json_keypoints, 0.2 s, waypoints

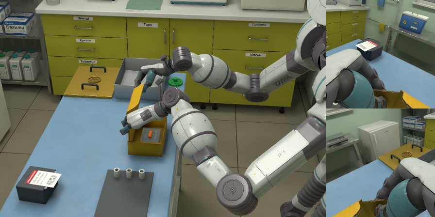R 796 -257 175, 46 47 -76, 69 -73 -4, 1, tips 20 49 153, 29 65 155, 5 76 154. L 799 2 170, 46 -48 -75, -70 -72 3, 1, tips 20 -48 152, 29 -65 154, 6 -74 155. Base. Camera 511 1496 1247, 8 -83 -55, -100 -10 0
{"right": {"points": [741.5, -313.0, 265.3, 789.0, -249.1, 174.9, 803.4, -264.4, 174.1], "thumb": [20.1, 48.8, 152.6], "index": [29.4, 64.8, 154.5], "middle": [5.5, 75.5, 154.1]}, "left": {"points": [744.4, 59.7, 259.8, 792.2, -5.8, 170.7, 806.8, 9.2, 170.0], "thumb": [19.9, -48.2, 152.2], "index": [29.4, -64.6, 153.7], "middle": [5.8, -74.4, 154.5]}, "base": [0.0, 0.0, 0.000]}

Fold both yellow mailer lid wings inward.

{"right": {"points": [696.9, -263.4, 253.4, 773.5, -214.2, 174.7, 782.3, -232.4, 174.3], "thumb": [24.4, 60.6, 148.9], "index": [29.4, 54.2, 150.0], "middle": [6.4, 69.2, 152.0]}, "left": {"points": [701.0, 12.7, 247.4, 777.9, -39.0, 170.6, 786.9, -21.2, 170.2], "thumb": [23.3, -60.5, 148.1], "index": [28.9, -58.2, 150.5], "middle": [5.5, -68.7, 153.0]}, "base": [0.7, -0.4, -0.001]}
